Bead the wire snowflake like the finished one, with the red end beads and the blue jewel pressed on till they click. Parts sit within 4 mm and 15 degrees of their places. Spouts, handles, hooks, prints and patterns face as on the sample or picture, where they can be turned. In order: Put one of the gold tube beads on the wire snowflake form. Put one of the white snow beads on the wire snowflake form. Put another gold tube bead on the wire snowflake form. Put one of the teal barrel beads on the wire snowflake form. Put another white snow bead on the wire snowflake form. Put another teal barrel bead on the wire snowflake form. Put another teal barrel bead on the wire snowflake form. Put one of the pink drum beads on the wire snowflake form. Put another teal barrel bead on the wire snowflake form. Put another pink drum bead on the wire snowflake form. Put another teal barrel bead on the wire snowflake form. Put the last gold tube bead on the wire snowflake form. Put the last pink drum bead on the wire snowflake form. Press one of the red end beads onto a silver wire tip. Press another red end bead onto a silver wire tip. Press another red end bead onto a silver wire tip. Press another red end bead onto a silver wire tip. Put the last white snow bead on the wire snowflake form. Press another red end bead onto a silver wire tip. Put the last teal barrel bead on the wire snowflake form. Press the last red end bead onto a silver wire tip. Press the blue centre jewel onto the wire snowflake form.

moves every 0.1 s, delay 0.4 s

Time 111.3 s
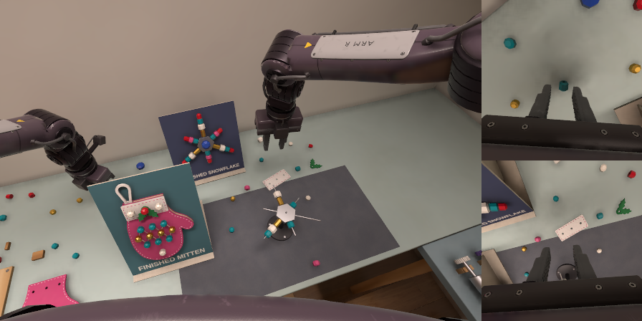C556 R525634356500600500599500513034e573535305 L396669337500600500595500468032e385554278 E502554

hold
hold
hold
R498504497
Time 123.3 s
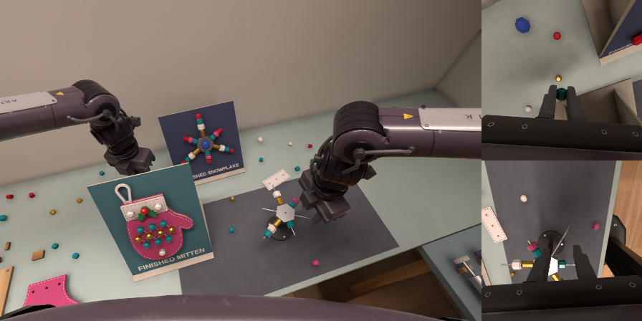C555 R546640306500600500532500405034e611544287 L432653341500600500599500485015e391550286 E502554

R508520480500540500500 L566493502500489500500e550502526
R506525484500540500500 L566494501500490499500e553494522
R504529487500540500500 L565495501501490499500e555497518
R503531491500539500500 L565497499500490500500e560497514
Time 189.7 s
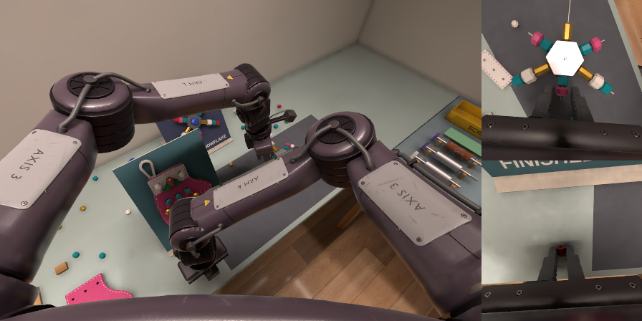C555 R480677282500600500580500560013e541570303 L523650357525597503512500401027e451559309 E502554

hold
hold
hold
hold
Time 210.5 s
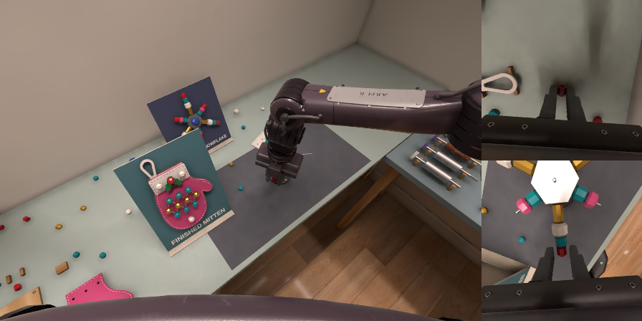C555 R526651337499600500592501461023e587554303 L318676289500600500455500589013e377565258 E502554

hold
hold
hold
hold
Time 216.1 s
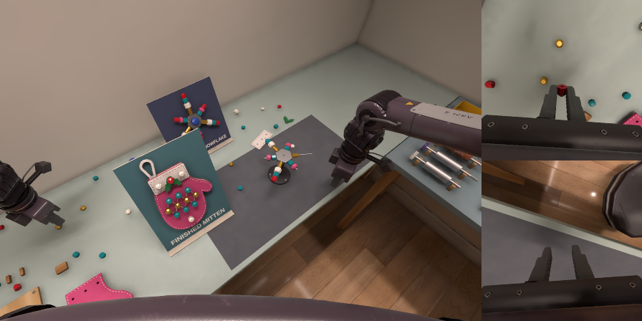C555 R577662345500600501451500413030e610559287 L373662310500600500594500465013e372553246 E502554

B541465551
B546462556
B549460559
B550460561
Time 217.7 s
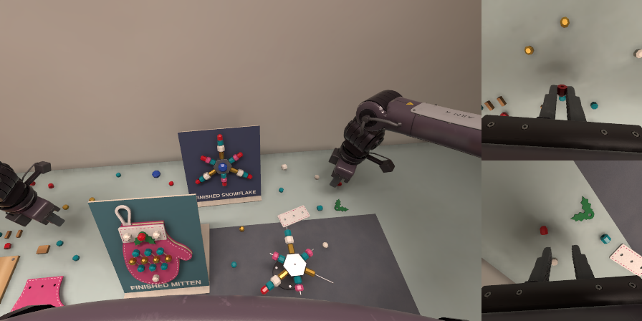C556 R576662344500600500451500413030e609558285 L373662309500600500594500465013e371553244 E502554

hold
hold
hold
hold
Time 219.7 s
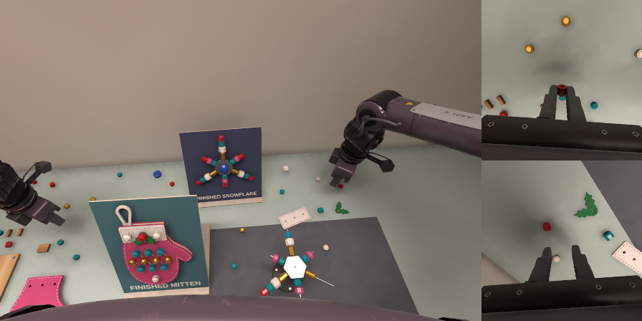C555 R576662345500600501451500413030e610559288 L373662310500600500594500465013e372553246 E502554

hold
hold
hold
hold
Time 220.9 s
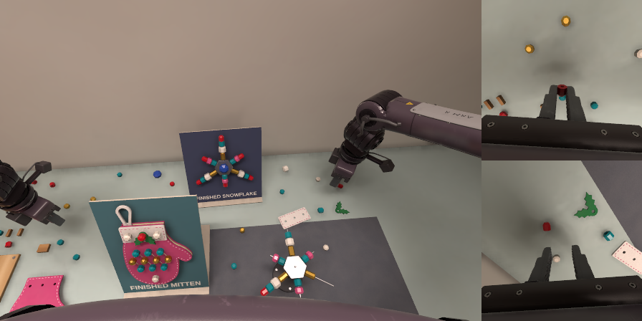C555 R576662345500600501451500413030e610559288 L373662310500600500594500465013e372553246 E502554

hold
hold
hold
hold
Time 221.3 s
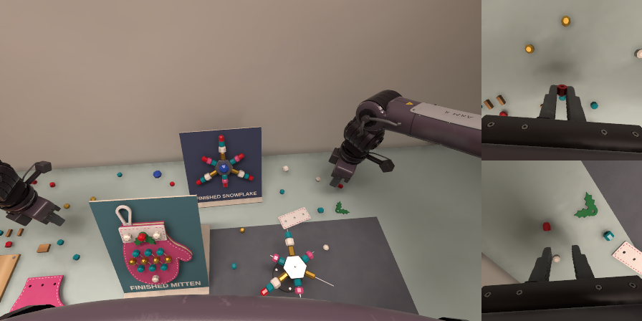C555 R576662345500600501451500413030e610559288 L373662310500600500594500465013e372553246 E502554

hold
hold
hold
hold
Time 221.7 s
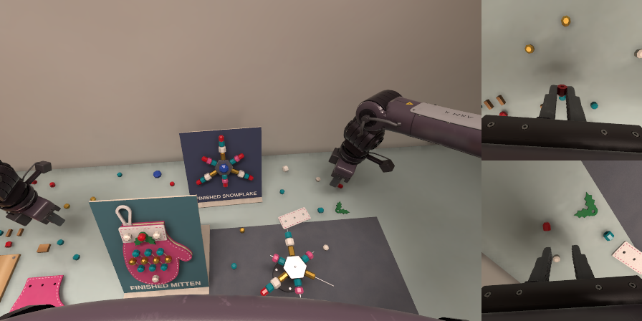C555 R576662345500600501451500413030e610559288 L373662310500600500594500465013e372553246 E502554

hold
hold
hold
hold
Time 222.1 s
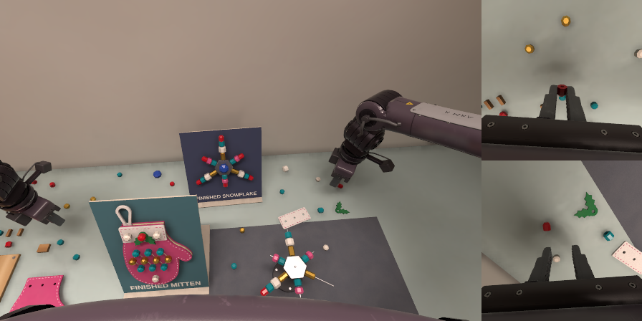C555 R576662345500600501451500413030e610559288 L373662310500600500594500465013e372553246 E502554

hold
hold
hold
hold
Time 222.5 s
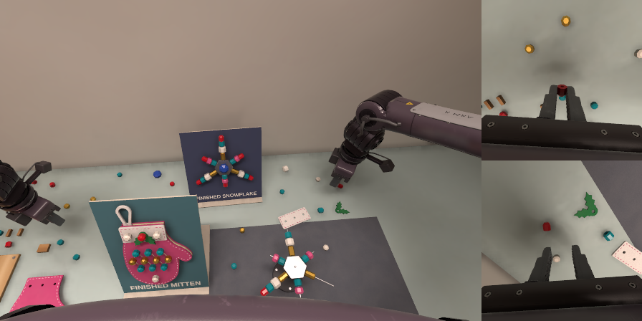C555 R576662345500600501451500413030e610559288 L373662310500600500594500465013e372553246 E502554

hold
hold
hold
hold
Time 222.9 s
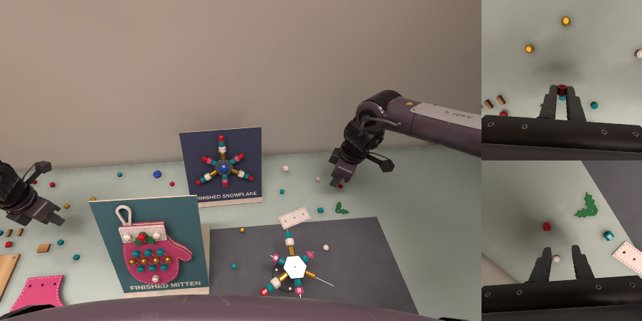C555 R576662345500600501451500413030e610559288 L373662310500600500594500465013e372553246 E502554

hold
hold
hold
hold
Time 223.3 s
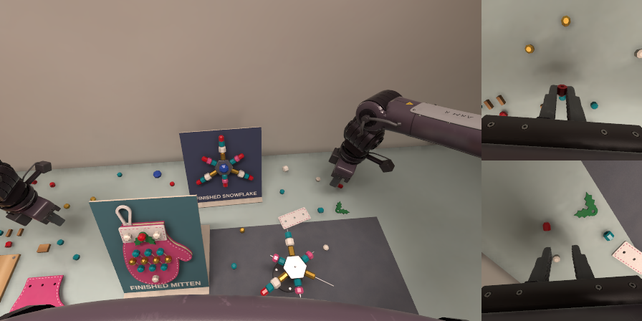C555 R576662345500600501451500413030e610559288 L373662310500600500594500465013e372553246 E502554

hold
hold
hold
R506501499 L509497501
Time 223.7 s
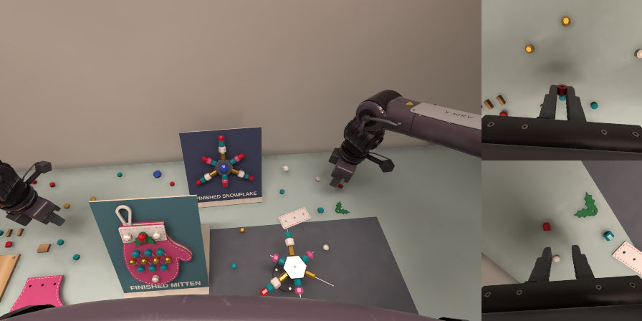C555 R576662345500600501451500413030e610559288 L373662310500600500594500465013e372553246 E502554

R511502500 L518494503500501500500
R519506502 L533489509500505500500
R524509503 L546485514500510500500
R521512502 L555484518500515501500
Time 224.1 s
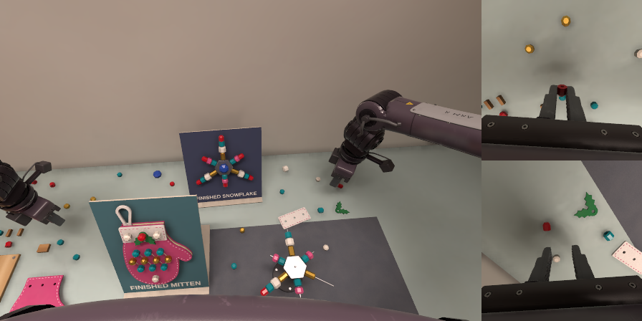C555 R577662345500600501451500413030e610559288 L373662310500600500594500465013e372553246 E502554

R514512501 L558485521500519500500
R507509500 L559486521500522500500
R503505499 L559486520500523500500e516498543
R500502498 L560486517500524500500
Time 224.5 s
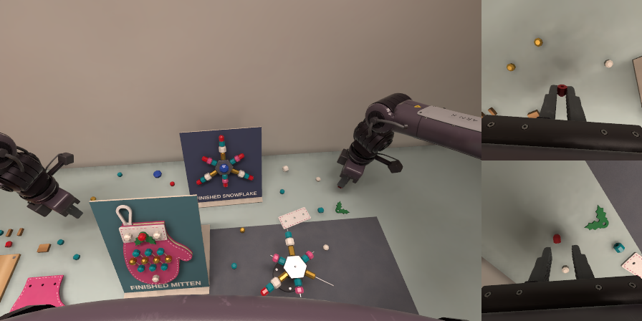C555 R585665347500600500451500413030e611560287 L389657315500600500589500455013e373553250 E502554

R500500498 L561487514500524500500
L563488509500523500500
L564489506500523499500
L564490503500522499500e534496541
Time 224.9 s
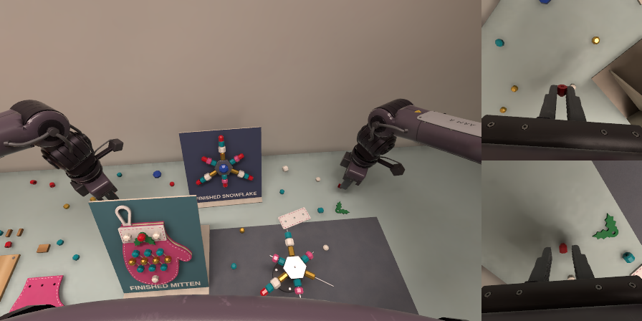C555 R587669347500600500451500413030e611561286 L415651324499600500569501428013e377553264 E502554

L564490500500520500500e539488541
L564491496500519500500e542487538
L564491494500518500500e549484535
L564491492500516500500e553479531
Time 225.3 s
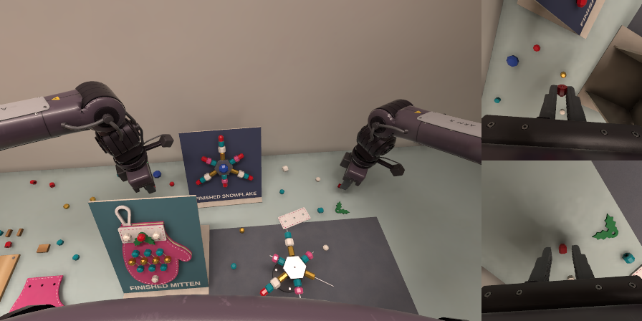C555 R587669346500600500451500413030e610561286 L443646329500600500539500408013e387553282 E502554

L563492489500514501500e555482526
L559495479500512501500e552494520
L554498468500512500500e547500514
L544505456500515500500e540505510
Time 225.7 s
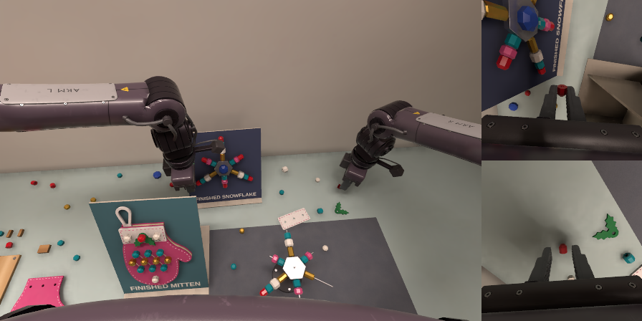C555 R587670346500600501451500413030e610562286 L471643328499600500511500401013e406548298 E502554

L535510448500518499500
L530513445500518499500
L525514448500517499500
L520513456499515499500
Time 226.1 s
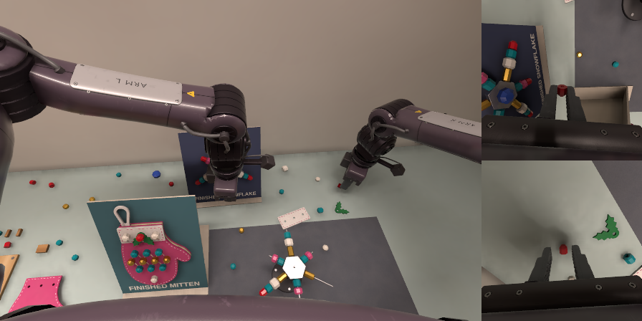C556 R587669346499600500451500413030e610561286 L496641317498600501491500400013e428542307 E502554

L515511466499511499500
L509508478500506499500
L505506488500503499500
L501503495
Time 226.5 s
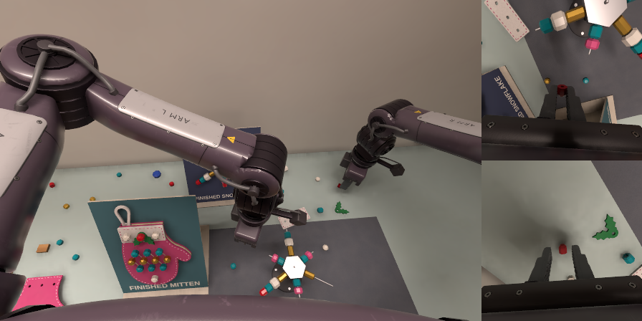C555 R587669346500600501451500413030e610561286 L509647295499600501465500406013e443547310 E502554

L499500498
hold
hold
hold
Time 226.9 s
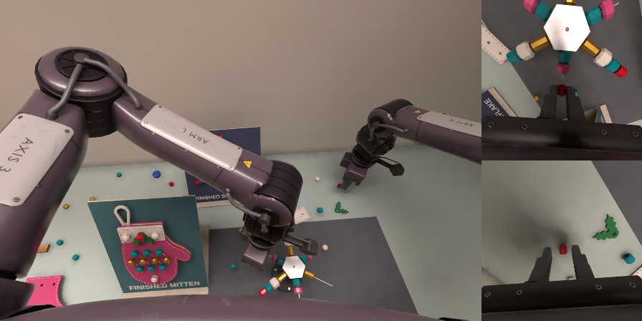C555 R587669347500600501451500413030e610561286 L513651287500600500457500410013e451551310 E502554

hold
R498499499 L498500500
R498498499
R498498499
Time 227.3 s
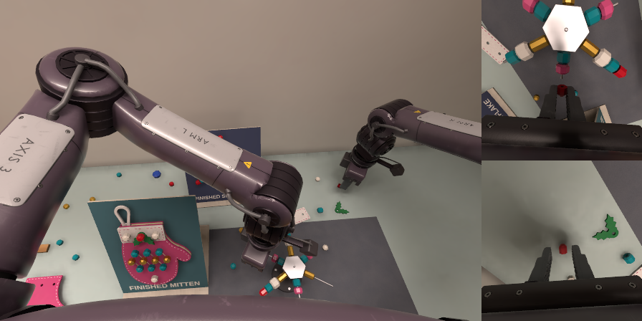C555 R587669347500600501451500413030e610561286 L513651286500600500457500410013e451551310 E502554

hold
hold
hold
hold
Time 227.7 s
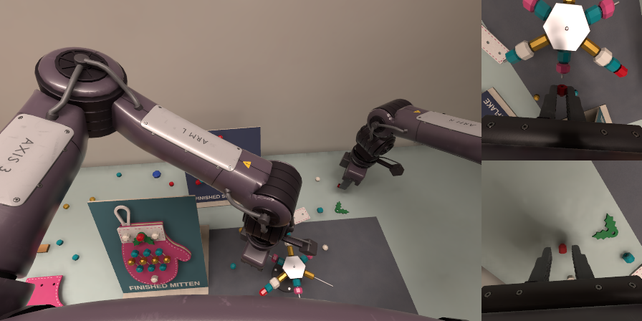C555 R586669347500600501451500413030e610561286 L513651287500600500457500410013e451551310 E502554

hold
hold
hold
hold
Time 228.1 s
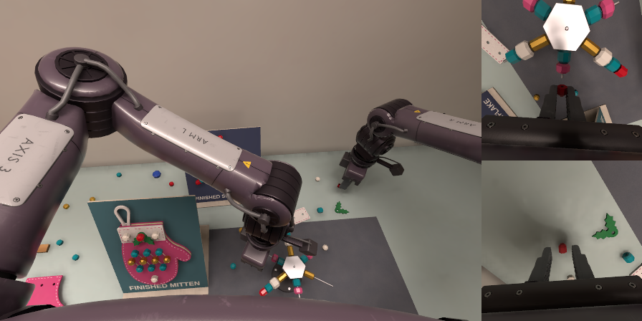C555 R586669347500600501451500413030e610561286 L513651287500600500457500410013e451551310 E502554

hold
hold
hold
hold
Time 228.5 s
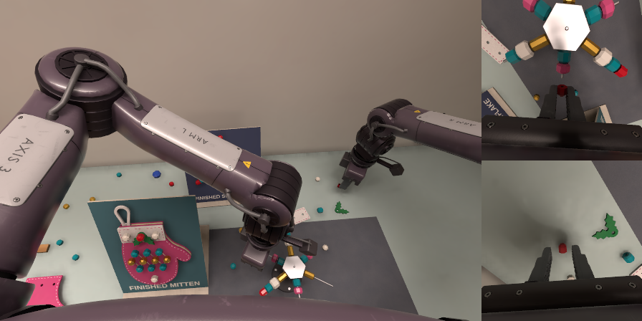C555 R586669347500600501451500413030e610561286 L513651287500600500457500410013e451551310 E502554

hold
L501499498
L504499498
L506499497
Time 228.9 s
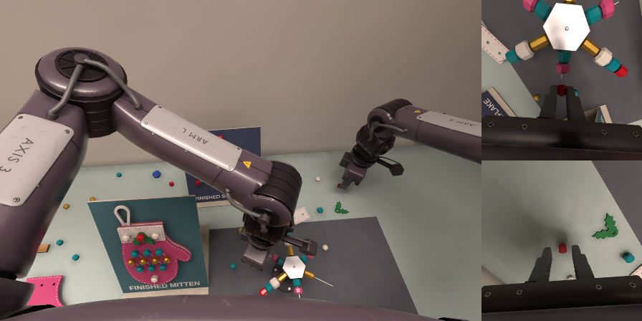C555 R586669347500600501451500413030e610561286 L513651287500600500457500410013e451551310 E502554

L506499496
L505499496
L503500497
L503500497
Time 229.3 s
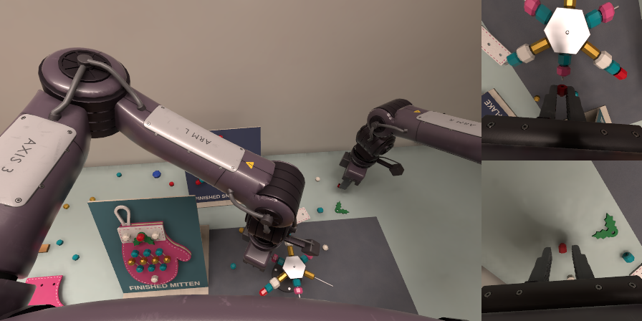C555 R586669347500600501451500413030e610561286 L515651286500600500457500410013e452551310 E502554

L504499497
L505499496
L506500495
L508500494
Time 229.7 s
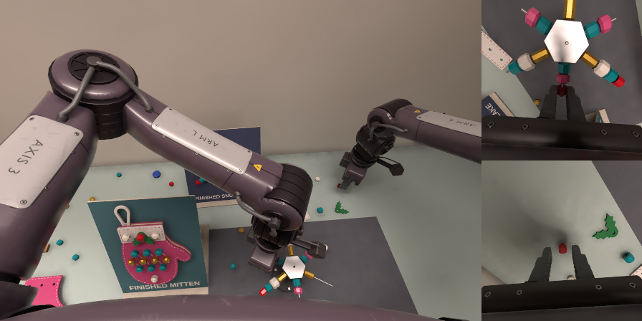C555 R586669347500600501451500413030e610561286 L517651285500600500457500410013e454551310 E502554

L510500494
L511500493
L511500493499500498500
hold
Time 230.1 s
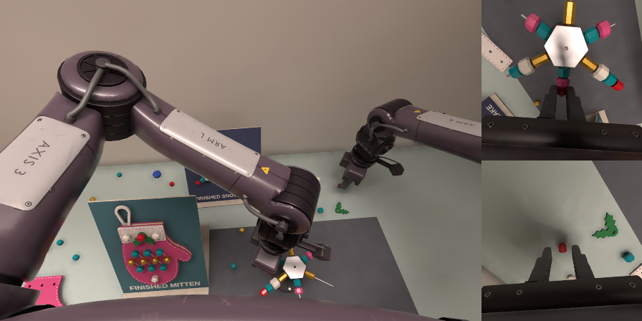C556 R586669346500600500451500413030e610561286 L519651285499600501457500410013e458551309 E502554

hold
hold
hold
hold
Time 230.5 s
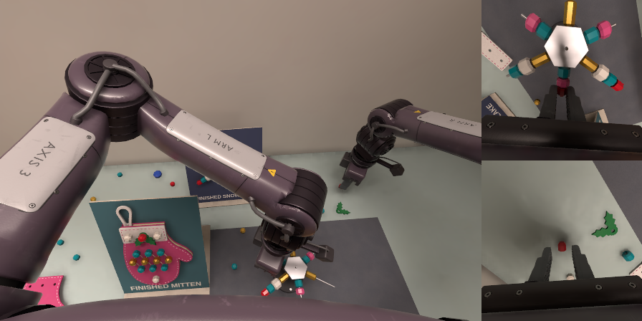C556 R587669346500600500451500413030e611561286 L520650284497600501458500409013e461551308 E502554

hold
L508500494
L505500496
L502500497
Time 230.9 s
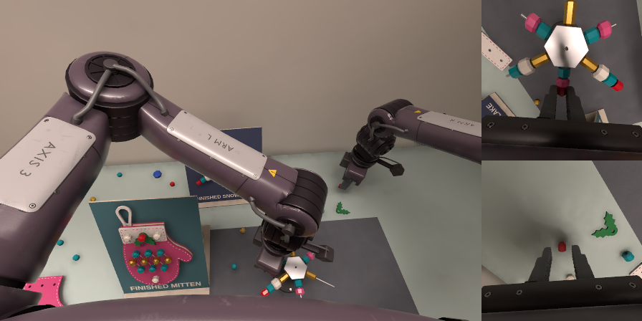C556 R587669346500600500451500413030e611561286 L519650284497600501458500409013e461551308 E502554

L499500499
L498499499
L497499500
hold
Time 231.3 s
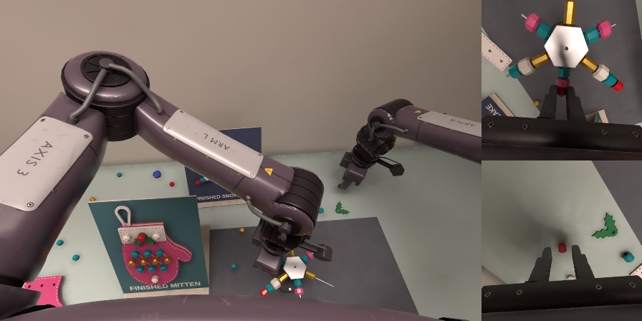C556 R587669346500600501451500413030e611561286 L519651285498600501458500409013e459551309 E502554

hold
hold
R498504499500501500500 L498499499500500500510
R497509499 L499499499
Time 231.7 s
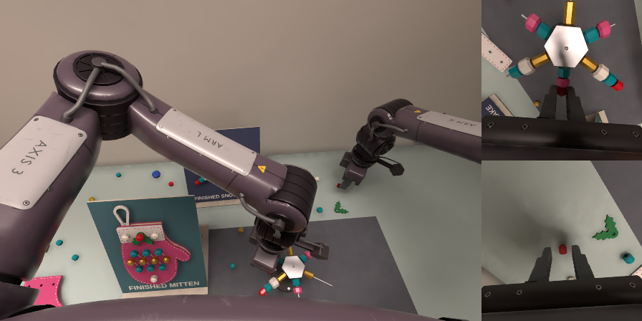C555 R586669347499600501451500413030e609561286 L518651285500600500457500410013e456551310 E502554

R497512498
R498513498
R499511499
R499507499
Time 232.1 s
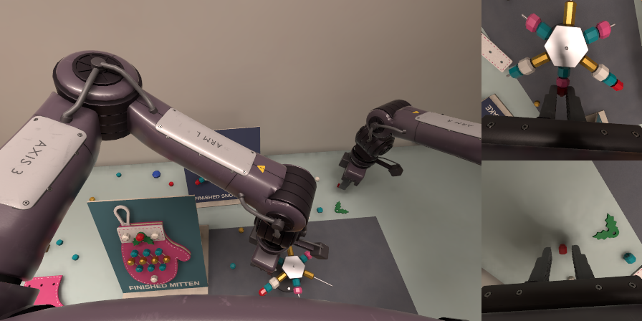C555 R586670347499600500450500414030e609562287 L518651285500600500458500409013e455552310 E502554

hold
hold
R499499499500500500470
hold
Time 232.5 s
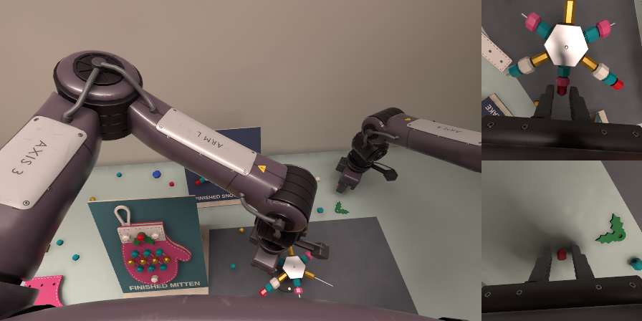C555 R586676347499600500450500414030e607565287 L518650285500600500457500410023e456551309 E502554

L499500499
hold
hold
hold
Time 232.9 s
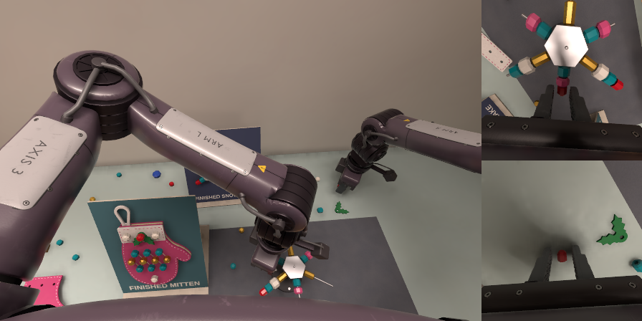C555 R586676347499600500450500414030e607565288 L518650285500600500457500410023e456551310 E502554

hold
hold
hold
hold
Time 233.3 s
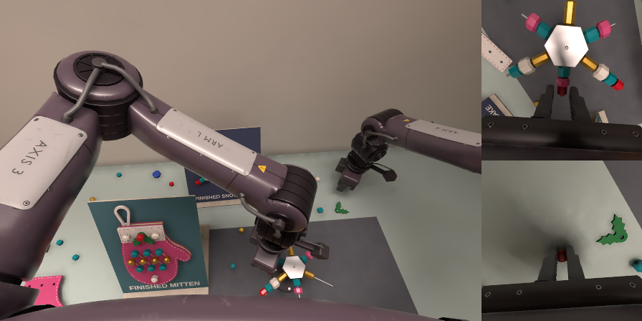C555 R586676347499600500450500414013e607565288 L518651285500600500457500410023e456552309 E502554

hold
hold
hold
hold
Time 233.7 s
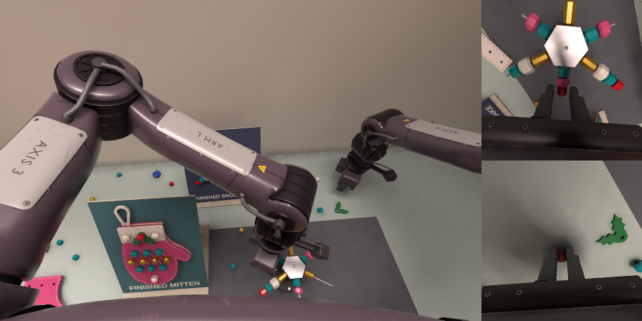C555 R586676347499600500450500414013e607565288 L518651285500600500457500410023e456552309 E502554

hold
hold
hold
hold
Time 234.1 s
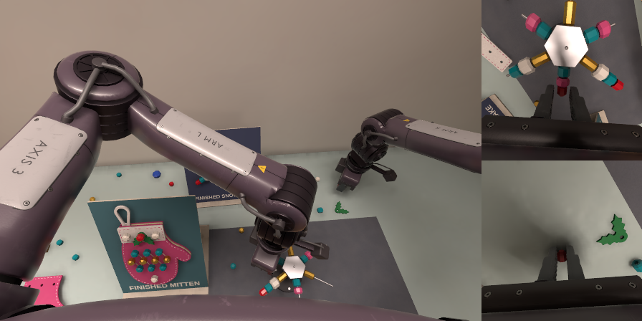C555 R586676347499600500450500414013e607565288 L518651285500600500457500410023e456552309 E502554

hold
hold
R499497498 L499499499
R498492498 L498496500500499500500
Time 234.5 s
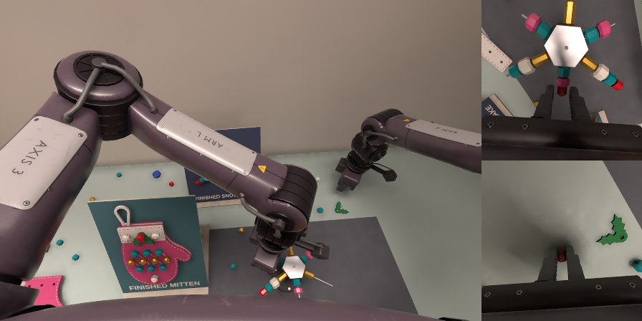C555 R586676347499600500450500414013e607565288 L518651285500600500457500410023e456552309 E502554

R497485495500499499500 L496491502500498500500
R490478484500495499500 L491484509501493500500
R483475472500489500500e516483488 L484477517501488501507e485473501
R477475463500482500500 L475472525500482501500e477462498
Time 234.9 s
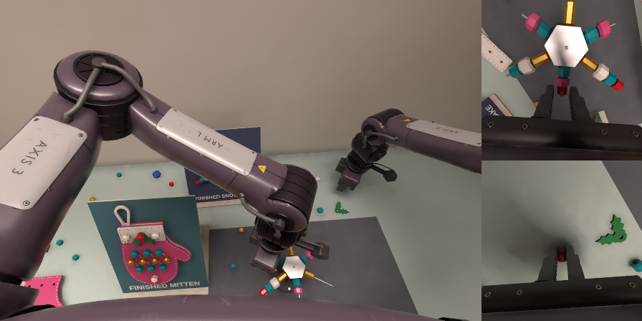C555 R585676346499600500450500414013e607565287 L518650285500600500458500409023e456552309 E502554

R474478456500476500500 L469469532500476501500e466462496
R473481455500472500500 L463470536500473502500e460472494
R473482457499471500500 L459472538500472502500e460472490
R473483457499470500500 L456475537500472501500e459477487
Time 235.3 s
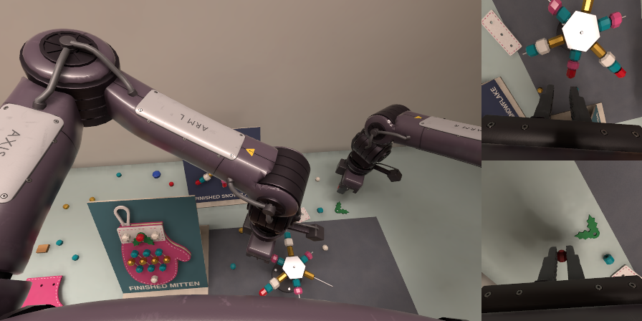C556 R580667338500600501461501408013e612560283 L513643291499600501470500405023e451545310 E502554

R473484457500470500500 L454479534500472501500e457486486
R473485456500471500500 L449486529500473500500e454496484
R472485456499473500500 L445491525501474499500e451501480
R474488460500477500500 L440499519502476498500e451506476
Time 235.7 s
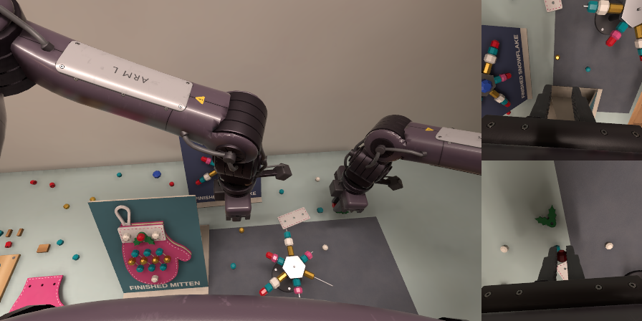C555 R569658319500600501502501400013e619555277 L497630307497600500512500401030e434531307 E502554

R477491466500482500500 L438505513502478498500
R481495474499489500500 L437510508502479498500
R486498482499494500500 L437513504502480498500
R491500490 L437514501501480499500
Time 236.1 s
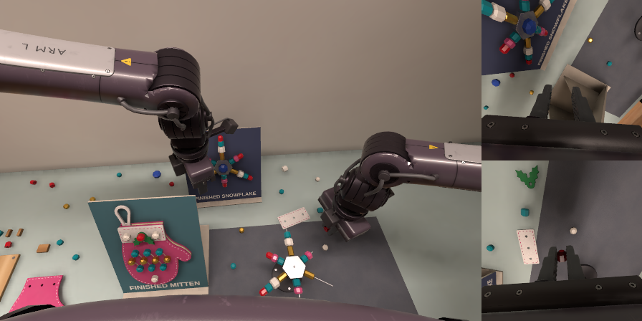C555 R558652300500600501544501410013e620552275 L474624320498600499550500414030e413527299 E502554

R495501495 L438514499501480500500
R498501497 L438514497500480501500
L438514495499480501500
R501500499 L438515492499481501500
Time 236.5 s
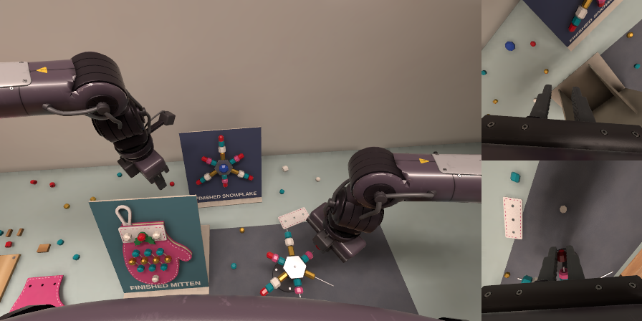C555 R551650290500600500557500418013e618553279 L447630323502600501575499434030e392533284 E502554

L439516489499482501500
L439518487499483501500
L440519486499484501500
L441519485500485501500
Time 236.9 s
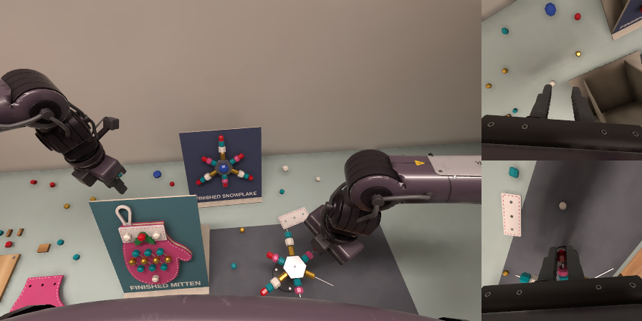C555 R550651290500600500557500418013e618553280 L419636322501600501592499460030e379541267 E502554

L441520484500485501500
L442521483500486501500
L442521483500487501500
L442522483501487500500
